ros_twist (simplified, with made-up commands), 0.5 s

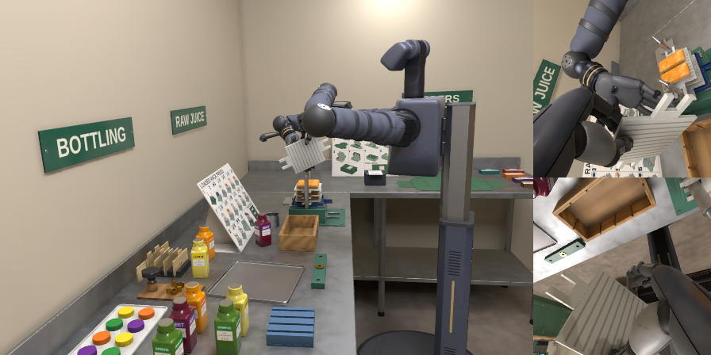R 449 126 1155, -64 76 -1, -26 -24 -94, 96, tips 15 -24 116, 21 118 117, 4 118 118, -12 118 115, -28 115 94. L 422 136 1207, 29 10 -95, -61 79 -10, 0, tips 15 -38 124, 24 -53 125, 5 -54 125, -10 -43 56, -22 -41 51. Base. Camera -156 1631 1414, 44 -87 -21, -90 -44 -5

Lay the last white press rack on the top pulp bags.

right_twist: {linear: {x: -0.035, y: 0.041, z: 0.000}, angular: {x: 0.01, y: 0.03, z: -0.01}}
right_gripper: {position: 0.096}
right_thumb: {thumb_x: 0.000, thumb_y: 0.000, thumb_z: 0.000}
right_index: {index_x: 0.000, index_y: 0.000, index_z: 0.000}
right_middle: {middle_x: 0.000, middle_y: 0.000, middle_z: 0.000}
right_ring: {ring_x: 0.000, ring_y: 0.000, ring_z: 0.000}
right_little: {little_x: 0.000, little_y: 0.000, little_z: 0.000}
left_twist: {linear: {x: -0.001, y: 0.000, z: -0.001}, angular: {x: 0.00, y: 0.00, z: 0.00}}
left_gripper: {position: 0.000}
left_thumb: {thumb_x: 0.000, thumb_y: 0.000, thumb_z: 0.000}
left_index: {index_x: -0.001, index_y: 0.005, index_z: -0.002}
left_middle: {middle_x: 0.000, middle_y: 0.000, middle_z: 0.000}
left_ring: {ring_x: 0.000, ring_y: 0.000, ring_z: 0.000}
left_little: {little_x: 0.000, little_y: 0.000, little_z: 0.000}
cmd_vel: {linear: {x: 0.000, y: 0.000}, angular: {z: 0.000}}
